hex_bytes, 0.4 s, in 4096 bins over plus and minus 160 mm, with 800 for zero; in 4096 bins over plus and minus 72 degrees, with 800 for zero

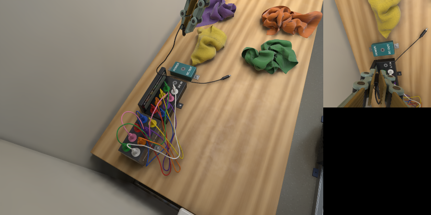R 33 373 507, -38 91 -16, 66 15 -74, 10. Base. Camera 615, -13 87 48, 99 14 0

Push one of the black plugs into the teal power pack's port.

9FE836C327B578A914FFF800800800
